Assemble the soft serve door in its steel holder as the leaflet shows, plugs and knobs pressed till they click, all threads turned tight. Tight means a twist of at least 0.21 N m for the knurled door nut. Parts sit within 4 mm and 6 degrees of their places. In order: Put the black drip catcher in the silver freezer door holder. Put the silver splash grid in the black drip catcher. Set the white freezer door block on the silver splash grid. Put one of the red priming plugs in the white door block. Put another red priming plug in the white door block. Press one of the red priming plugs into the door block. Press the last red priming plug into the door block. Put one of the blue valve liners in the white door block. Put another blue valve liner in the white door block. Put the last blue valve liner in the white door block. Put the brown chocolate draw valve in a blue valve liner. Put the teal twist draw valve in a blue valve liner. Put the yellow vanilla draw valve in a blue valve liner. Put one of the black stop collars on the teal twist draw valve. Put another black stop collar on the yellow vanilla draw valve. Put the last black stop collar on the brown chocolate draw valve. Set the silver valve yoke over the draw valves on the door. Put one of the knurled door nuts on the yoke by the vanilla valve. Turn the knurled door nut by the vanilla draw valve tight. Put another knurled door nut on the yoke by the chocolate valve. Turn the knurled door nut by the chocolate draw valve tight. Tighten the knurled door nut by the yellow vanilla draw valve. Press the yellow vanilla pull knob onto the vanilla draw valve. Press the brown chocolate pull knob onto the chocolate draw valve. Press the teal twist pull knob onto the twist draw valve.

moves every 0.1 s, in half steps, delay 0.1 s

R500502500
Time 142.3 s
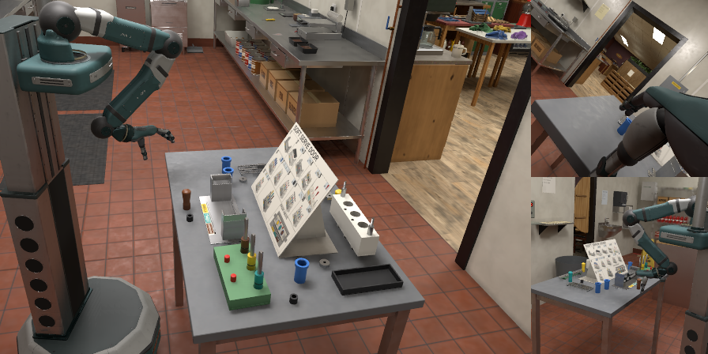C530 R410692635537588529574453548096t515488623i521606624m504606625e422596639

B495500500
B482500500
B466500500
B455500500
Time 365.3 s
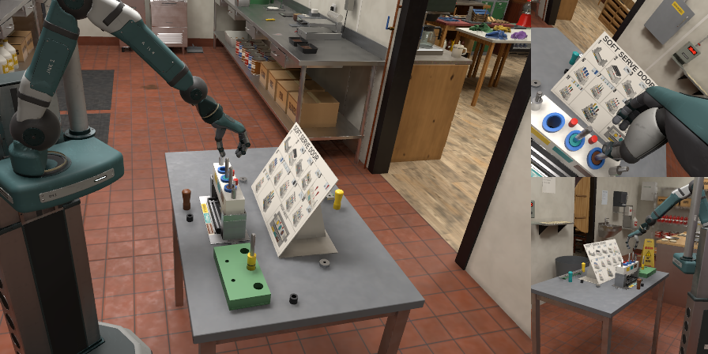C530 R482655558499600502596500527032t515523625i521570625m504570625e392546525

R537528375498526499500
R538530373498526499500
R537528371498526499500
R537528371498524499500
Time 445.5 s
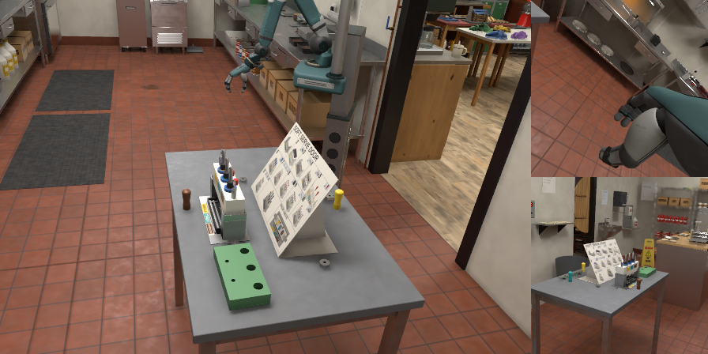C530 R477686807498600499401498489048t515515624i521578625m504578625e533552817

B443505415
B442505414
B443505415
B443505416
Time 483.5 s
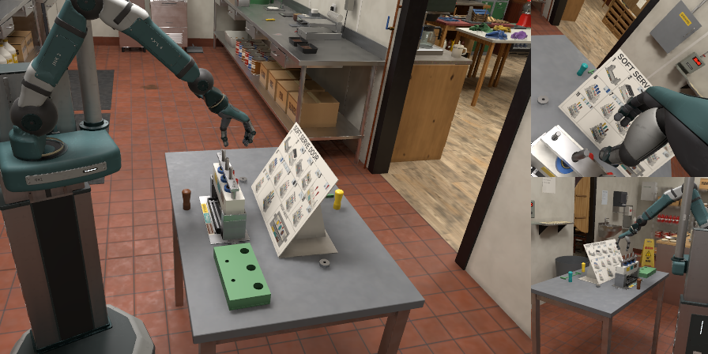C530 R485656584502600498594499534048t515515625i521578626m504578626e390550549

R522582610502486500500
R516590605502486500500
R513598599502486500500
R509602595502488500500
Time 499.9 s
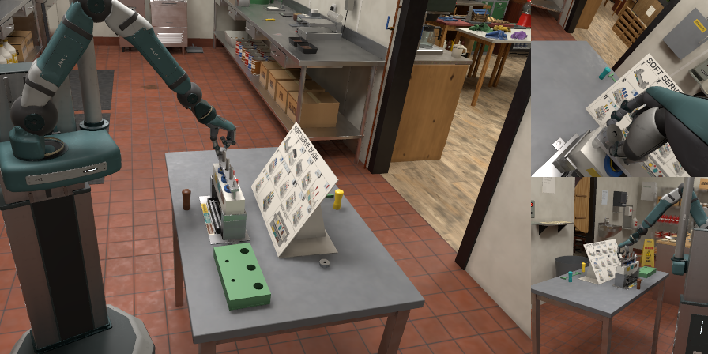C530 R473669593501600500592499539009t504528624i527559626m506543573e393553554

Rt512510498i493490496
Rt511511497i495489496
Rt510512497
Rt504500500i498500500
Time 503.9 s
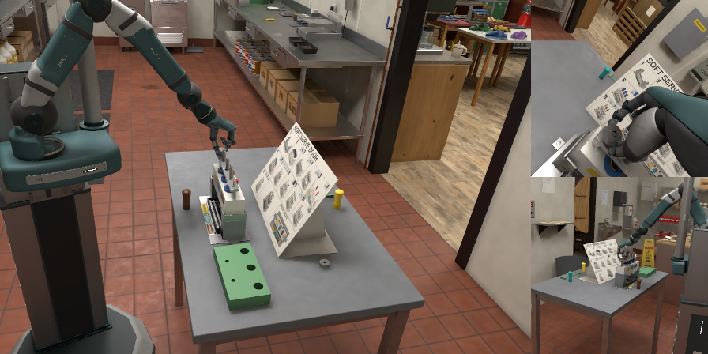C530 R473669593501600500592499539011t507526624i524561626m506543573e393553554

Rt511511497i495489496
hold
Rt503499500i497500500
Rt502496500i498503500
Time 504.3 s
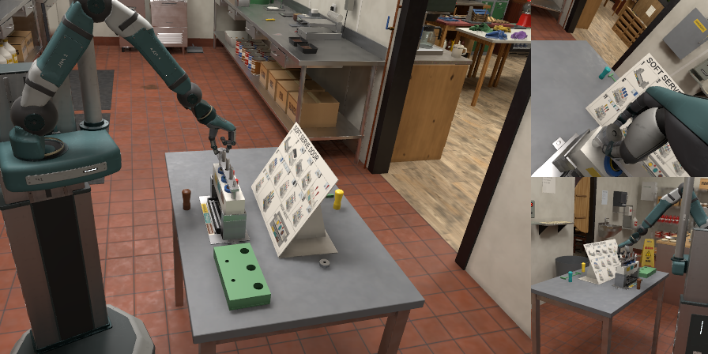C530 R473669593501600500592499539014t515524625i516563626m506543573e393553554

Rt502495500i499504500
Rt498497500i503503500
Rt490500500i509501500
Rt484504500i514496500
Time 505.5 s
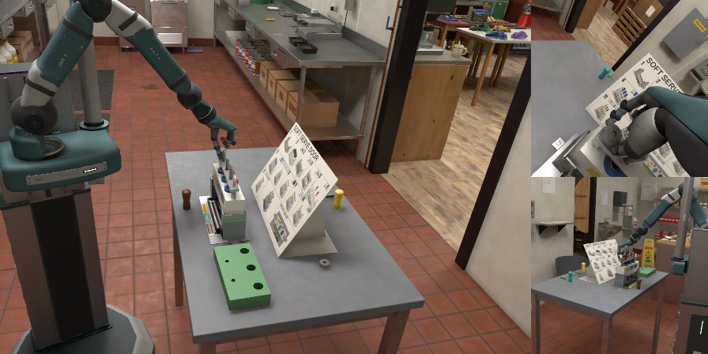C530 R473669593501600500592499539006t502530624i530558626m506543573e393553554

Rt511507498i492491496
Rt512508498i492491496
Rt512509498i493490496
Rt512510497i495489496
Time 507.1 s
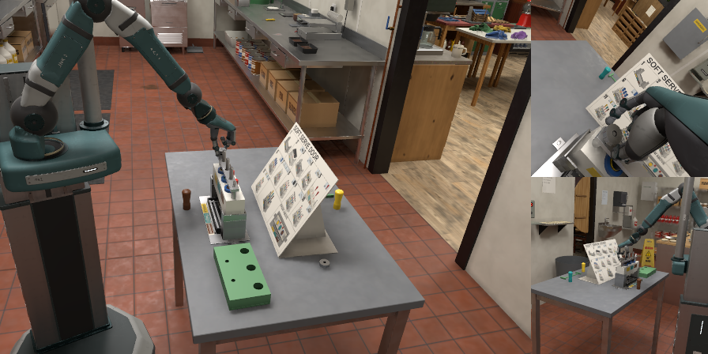C530 R473669593501600500592499539010t500527625i532559625m506543573e393553554

Rt509507500i493490497
Rt510507500i494491497
Rt510507499i494491496
Rt511507498i494491496
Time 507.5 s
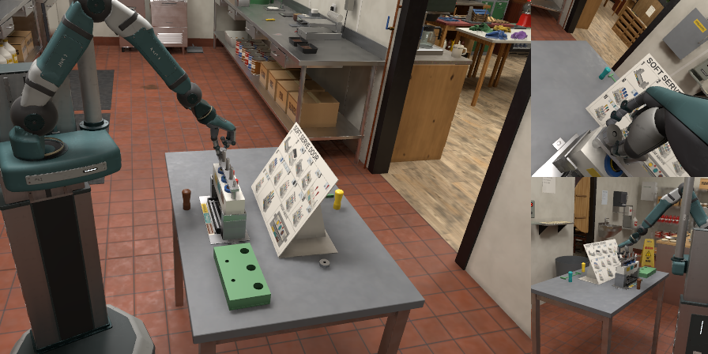C530 R473669593501600500592499539007t503529625i528558626m506543573e393553554

Rt511508498i493491496
Rt512509497i493490496
Rt511510497i493490496
Rt511511497
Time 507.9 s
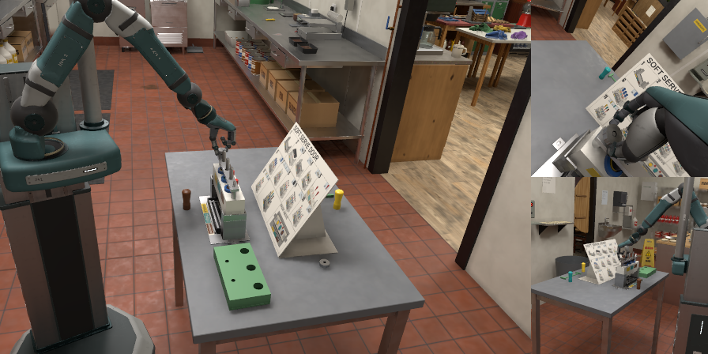C530 R473669593501600500592499539013t508525625i522562626m506543573e393553554

Rt509512497i498488496
Rt504499500i498501500
Rt502496500i498504500
Rt501496500i499504500
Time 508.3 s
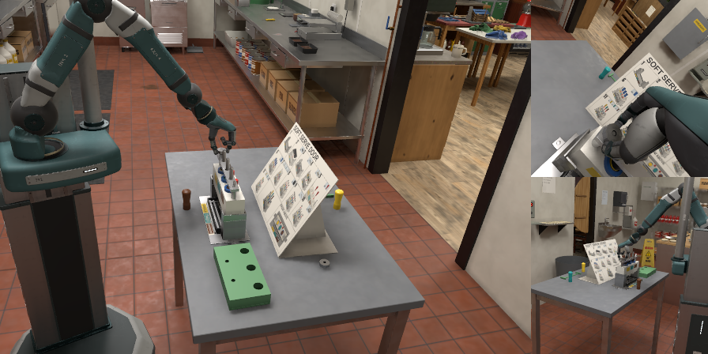C530 R473669593501600500592499539015t516523624i516563626m506543573e393553554

Rt496497500i504503500
Rt489500500i510500500
Rt484505500i515496500
Rt486507500i513493500
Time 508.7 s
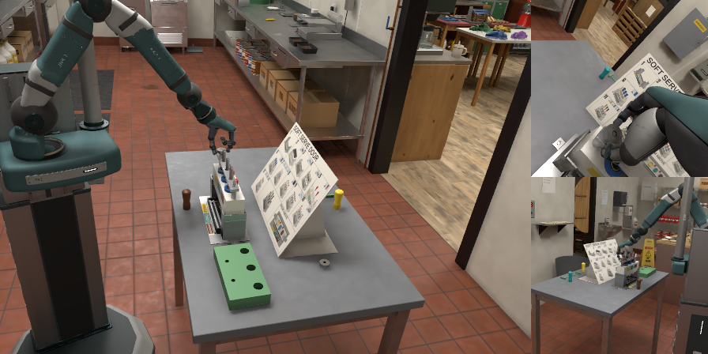C530 R473669593501600500592499539021t512519625i520567626m506543573e393553554

Rt494508500i506492499
Rt503511499i498490498
Rt508513499i493488497
Rt510508499
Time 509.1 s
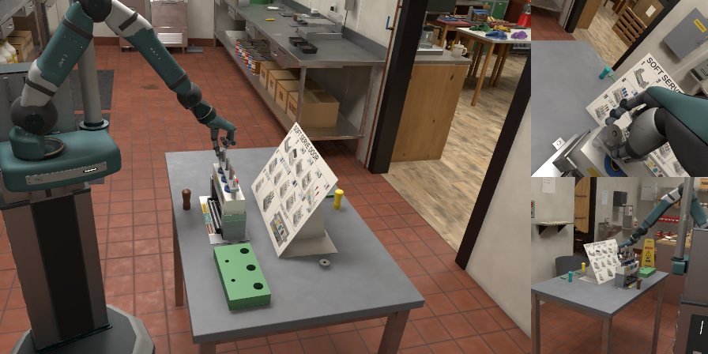C530 R473669593501600500592499539007t501529625i531558625m506543573e393553554

Ri494491497
Rt510506499i494491496
Rt510507499i493491496
Rt511507498i493491496
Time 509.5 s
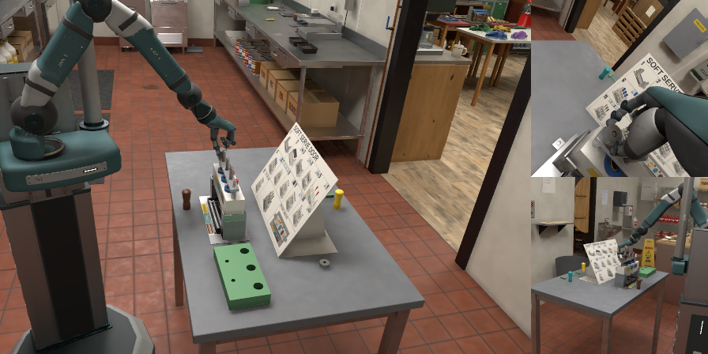C530 R473669593501600500592499539008t504528624i528558626m506543573e393553554

Rt512508498i493491496
Rt512510497i494490496
Rt511511497i495489496
Rt509512497i496489496
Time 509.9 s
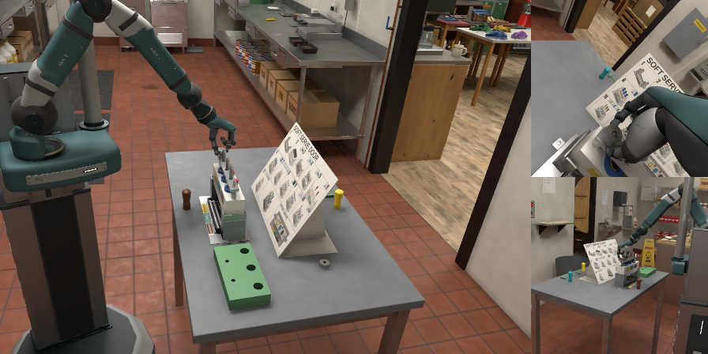C530 R473669593501600500592499539013t510524625i521562626m506543573e393553554

Rt504500500i496500500
Rt503497500i498503500
Rt502496500i499504500
Rt499497500i502503500
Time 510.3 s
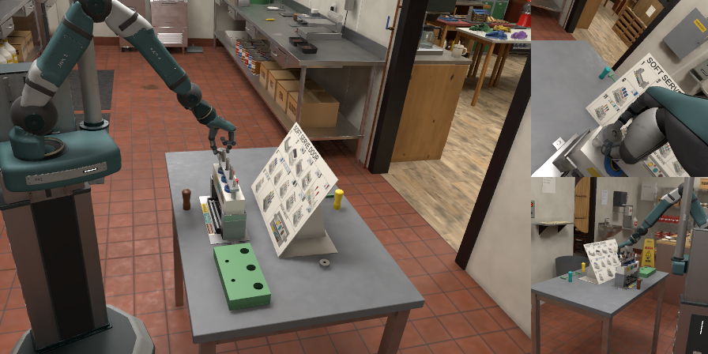C530 R473669593501600500592499539017t516522625i515564626m506543573e393553554

Rt492499500i508501500
Rt485503500i513497500
Rt484507500i514494500
Rt490508499i509493499
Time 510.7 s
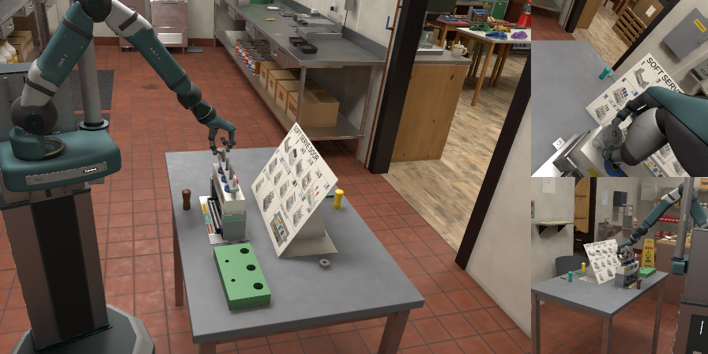C530 R473669593501600500592499539020t509520625i523566626m506543573e393553554

Rt499510499i501491498
Rt507512499i495489497
Rt509512499i493488497
Rt510506500i494490497
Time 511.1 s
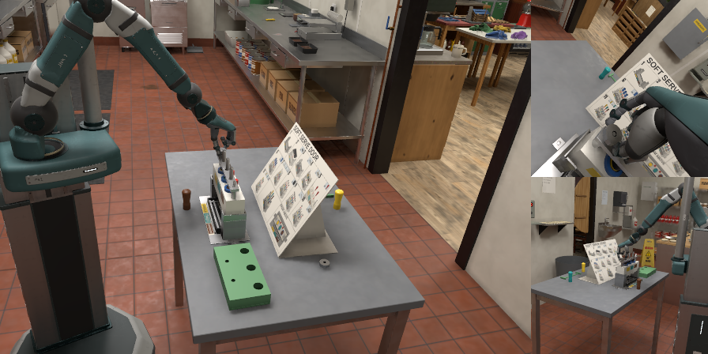C530 R473669593501600500592499539006t501530624i531558625m506543573e393553554

Ri494491497
Rt510506499i493491496
Rt511507498i493491496
Rt512508498i493491496
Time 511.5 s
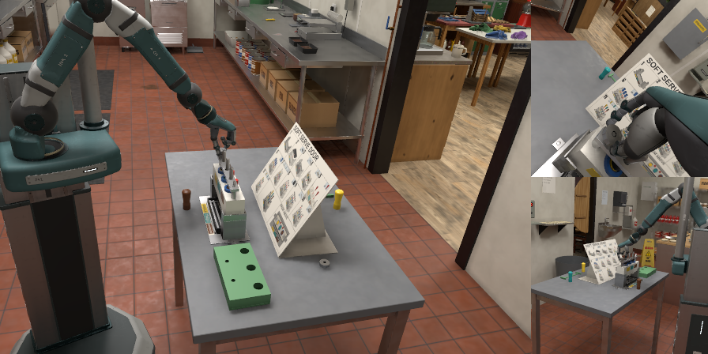C530 R473669593501600500592499539008t504528625i528559626m506543573e393553554

Rt512509498i493490496
Rt511510497i493490496
Rt510511497
Rt509512497
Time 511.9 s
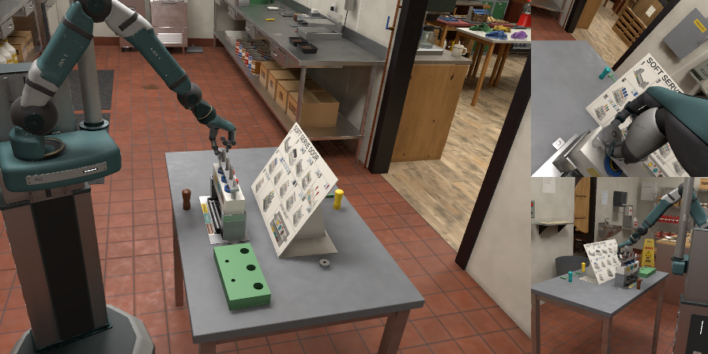C530 R473669593501600500592499539014t511524625i519562626m506543573e393553554

Rt504498500i498501500
Rt502495500i498504500
Rt500496500i499504500
Rt494498500i505503500
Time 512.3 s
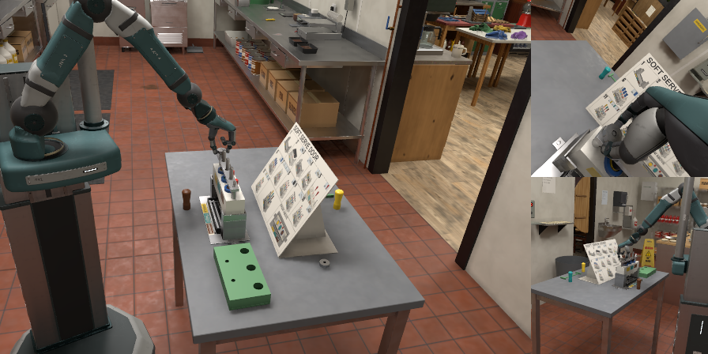C530 R473669593501600500592499539018t517522624i515564626m506543573e393553554

Rt488501500i512499500
Rt484505500i515495500
Rt488507500i512493500
Rt496509500i504492499
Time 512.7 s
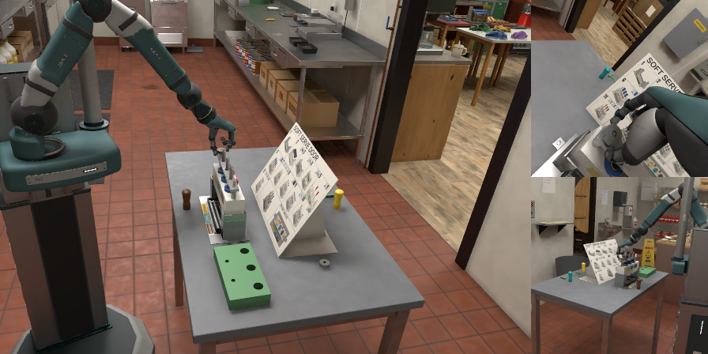C530 R473669593501600500592499539018t505521625i527565626m506543573e393553554

Rt504511499i496489497
Rt508513499i493487497
Rt509507499i493490497
Rt510506500
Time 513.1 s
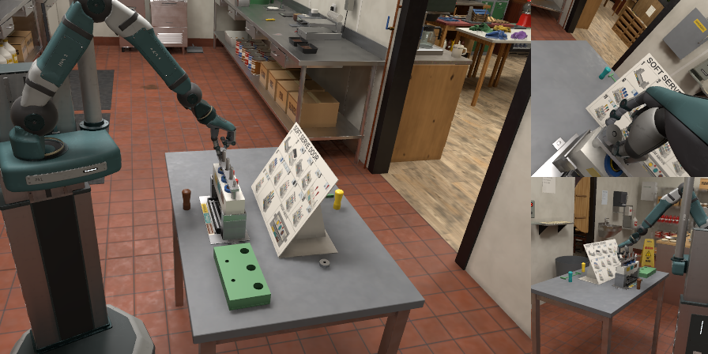C530 R473669593501600500592499539006t501530624i530558625m506543573e393553554

Rt510506499i493491496
Rt511507499
Rt511508498i493491496
Rt512508498i493490496
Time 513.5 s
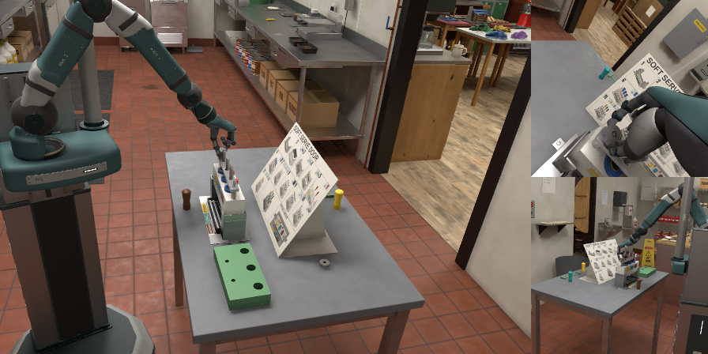C530 R473669593501600500592499539009t504528624i526560626m506543573e393553554

Rt512509497i493489496
Rt511511497i495489496
Rt509512497
Rt504500500i498501500
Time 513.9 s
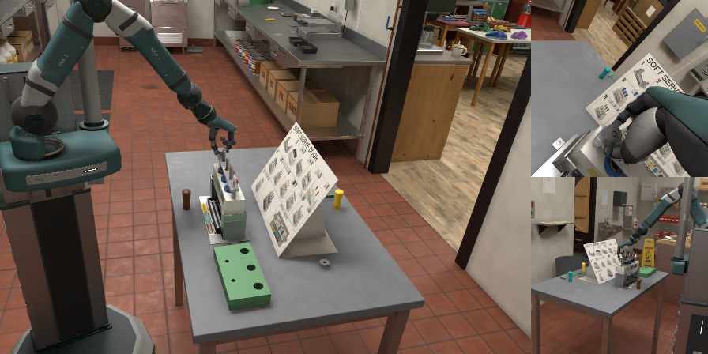C530 R473669593501600500592499539014t513524624i517562626m506543573e393553554

Rt502496500i499503500
Rt501495500i499504500
Rt497497500i502503500
Rt490500500i509500500
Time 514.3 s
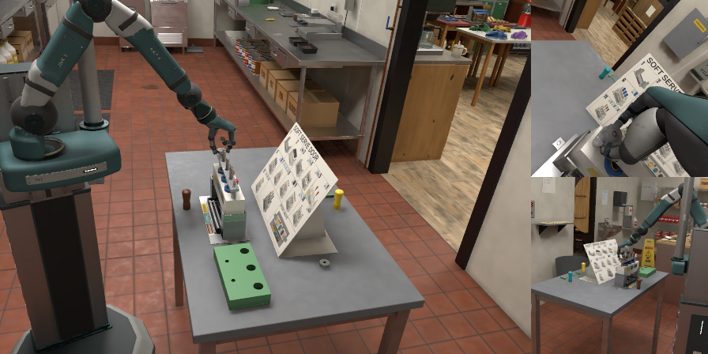C530 R473669593501600500592499539019t517521625i515565626m506543573e393553554

Rt485504500i514496500
Rt485507499i514493499
Rt492508500i507493499
Rt501510500i499491499
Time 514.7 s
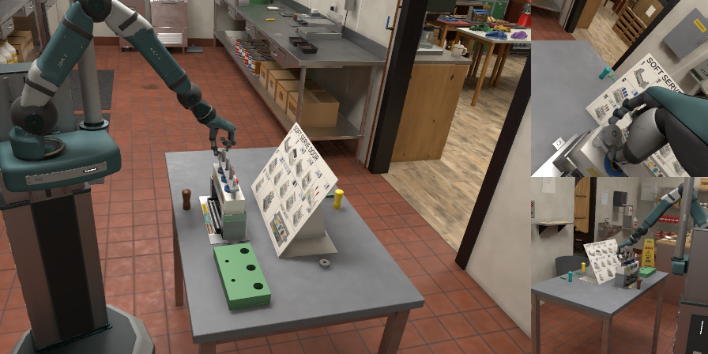C530 R473669593501600500592499539016t502523624i529563626m506543573e393553554

Rt508512499i494488497
Rt509511499i493488497
Rt510507500i494490497
Rt510506499i494491496
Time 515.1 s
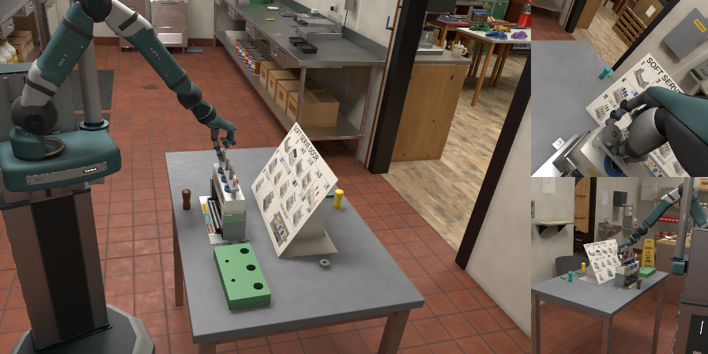C530 R473669593501600500592499539006t501530624i530558626m506543573e393553554

Rt511506499i493491496
Rt512507498i493491496
Rt512508498i493491496
Rt512509498i493490496
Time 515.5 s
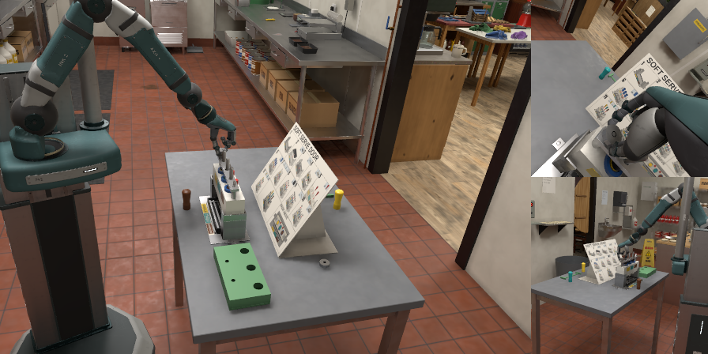C530 R473669593501600500592499539010t505527624i525560626m506543573e393553554

Rt512510497i494489496
hold
Rt508512497
R498502500t504498500i499502500
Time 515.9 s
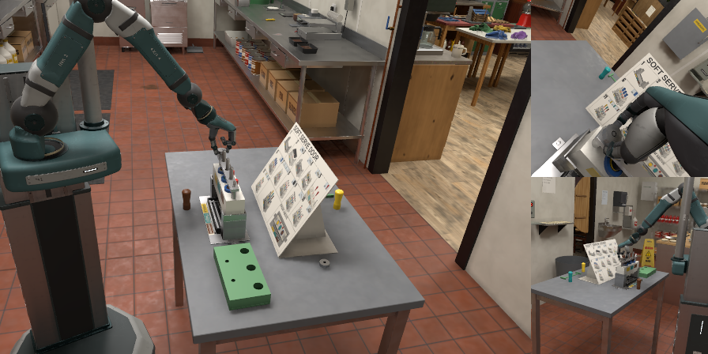C530 R473669593501600500592499539014t514524624i516562626m506543573e393553554

Rt503495500i499505500
Rt500495500i500504500
Rt493498500i506502500
Rt486502500i512498500
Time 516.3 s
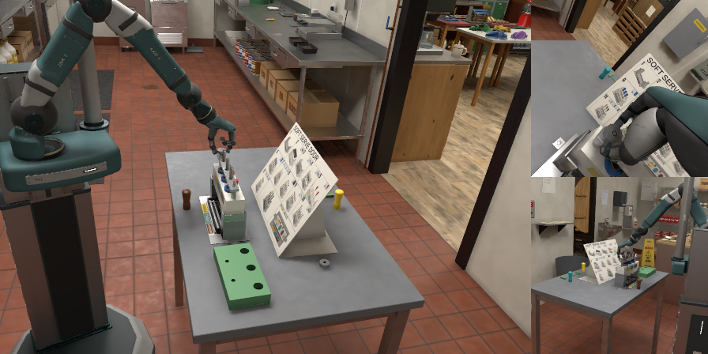C530 R473669593501600500592499539020t517520624i515566626m506543573e393553554

Rt484506500i515494500
Rt489508500i511493500
Rt498509500i503491499
Rt506512499i496489497
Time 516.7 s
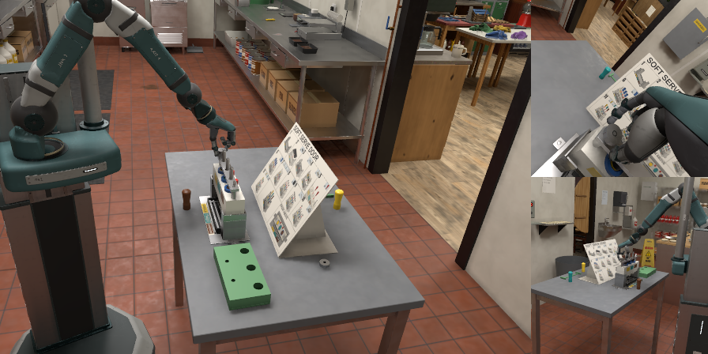C530 R473669593501600500592499539014t500524624i531562626m506543573e393553554

Rt509512499i493488496
Rt509507500i493490497
Ri493491497
Rt510506499
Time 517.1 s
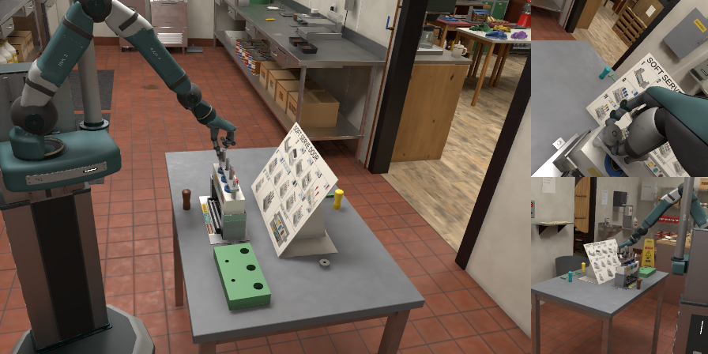C530 R473669593501600500592499539006t502530625i530558626m506543573e393553554

Rt510507498i493491496
Rt512508498i493491496
Rt512509497i493490495
Rt511510497i493489496
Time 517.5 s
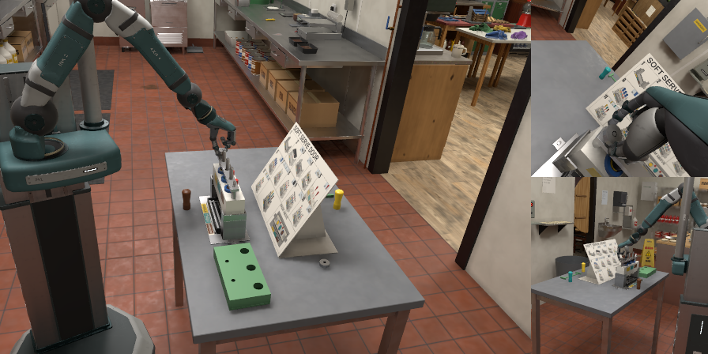C530 R473669593501600500592499539011t507526625i524561626m506543573e393553554

Rt510511497
Rt508512497
Rt503499500i498501500
Rt502496500i499504500
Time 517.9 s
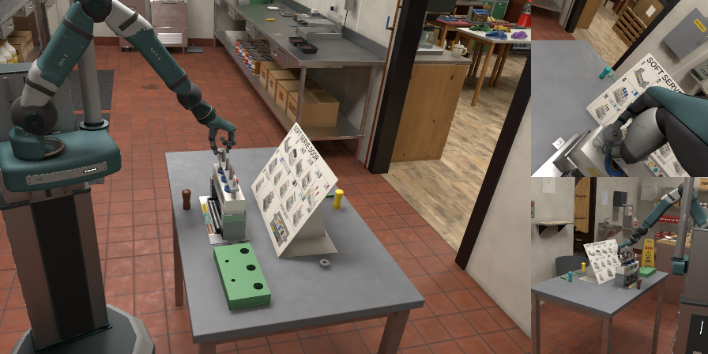C530 R473669593501600500592499539015t515524625i516563626m506543573e393553554

Rt501496500
Rt496497500i504503500
Rt489500500i510500500
Rt484505500i514496500
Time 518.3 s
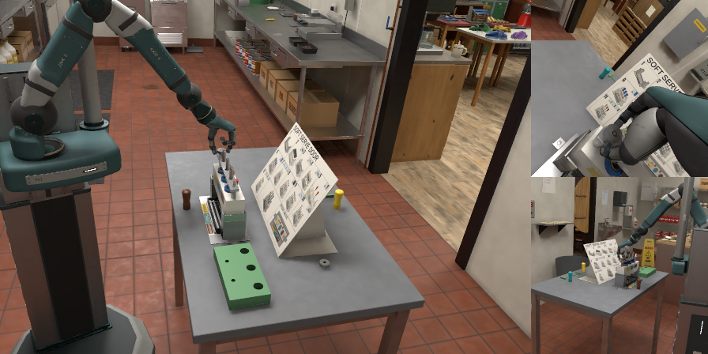C530 R473669593501600500592499539021t516520625i516566626m506543573e393553554

Rt486507499i513493499
Rt494508500i506492499
Rt503510499i498490498
Rt508512499i493488497
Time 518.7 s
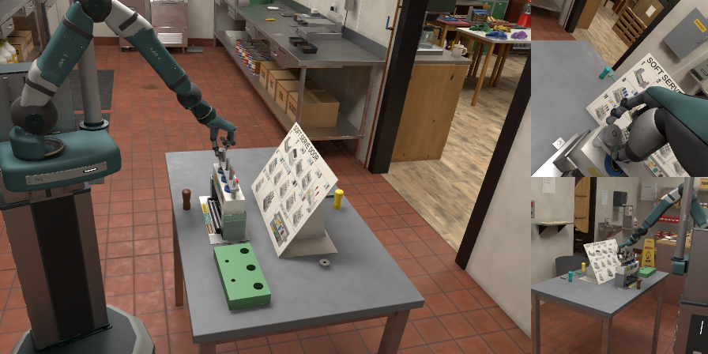C530 R473669593501600500592499539011t499526624i532560625m506543573e393553554

Rt510508499
hold
Rt510506500i494491497
Rt510507499i493491496
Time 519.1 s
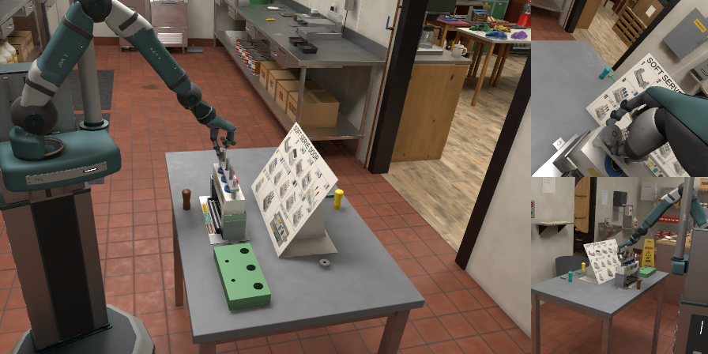C530 R473669593501600500592499539007t503529624i529558626m506543573e393553554

Rt511507498i493491496
Rt512508498i493490496
Rt512509497i494490496
Rt511511497i494489496
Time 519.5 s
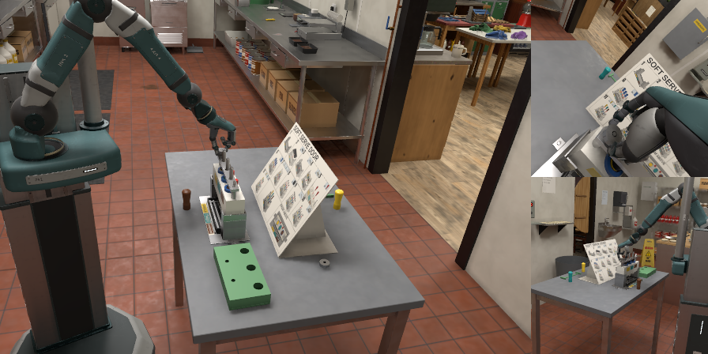C530 R473669593501600500592499539012t508526624i523561626m506543573e393553554

Rt509512497
Rt504499500i497500500
Rt503497500i499503500
Rt502495500i499504500
